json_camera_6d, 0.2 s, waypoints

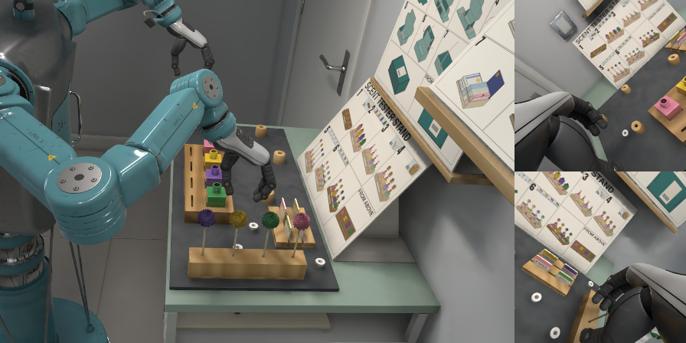R -26 37 991, -13 85 52, 99 14 3, 37, tips 15 21 124, 23 73 126, 6 73 125. L -176 -262 1357, -13 84 52, -99 -5 -16, 50, tips 15 -14 124, 24 -79 125, 6 -79 126. Base. Camera 715, 13 -85 -52
{"right": {"position": [-0.026, 0.037, 0.991], "rotation": [0.048, -0.515, 0.856, 0.990, 0.140, 0.029], "gripper": 0.037, "thumb": [0.015, 0.021, 0.124], "index": [0.023, 0.073, 0.126], "middle": [0.006, 0.073, 0.125]}, "left": {"position": [-0.176, -0.262, 1.357], "rotation": [0.111, 0.533, -0.839, -0.985, -0.051, -0.163], "gripper": 0.050, "thumb": [0.015, -0.014, 0.124], "index": [0.024, -0.079, 0.125], "middle": [0.006, -0.079, 0.126]}, "base": [0.000, 0.000, 0.000]}

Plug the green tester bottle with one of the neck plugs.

{"right": {"position": [-0.027, 0.071, 1.017], "rotation": [0.057, -0.515, 0.856, 0.989, 0.144, 0.021], "gripper": 0.039, "thumb": [0.015, 0.019, 0.124], "index": [0.023, 0.073, 0.126], "middle": [0.006, 0.073, 0.125]}, "left": {"position": [-0.176, -0.262, 1.357], "rotation": [0.111, 0.533, -0.839, -0.985, -0.051, -0.163], "gripper": 0.050, "thumb": [0.015, -0.014, 0.124], "index": [0.024, -0.079, 0.125], "middle": [0.006, -0.079, 0.125]}, "base": [0.000, 0.000, 0.000]}
